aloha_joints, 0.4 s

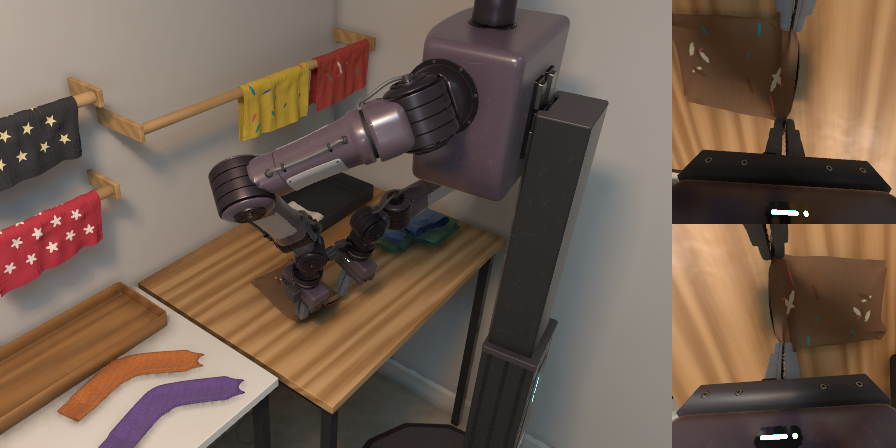R joints 3 19 -63 91 1 -65 -9, 321 6 847, 26 7 -96, 93 -29 22, 2. L joints 63 35 -125 96 -25 -30 31, 357 128 845, 19 -13 -97, -93 29 -22, 5. Torso joints 944. Base. Camera -278 1060 1822, 43 -72 -54, -85 -52 3
[1.100, 0.612, -2.185, 1.670, -0.445, -0.530, 0.540, 0.04, 0.054, 0.340, -1.098, 1.595, 0.011, -1.137, -0.158, 0.02, 0.944, 0.000, 0.000, 0.000]

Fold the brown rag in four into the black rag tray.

[1.115, 0.635, -2.171, 1.704, -0.442, -0.560, 0.552, 0.06, 0.081, 0.356, -1.114, 1.622, 0.017, -1.153, -0.166, 0.00, 0.944, 0.000, 0.000, 0.000]
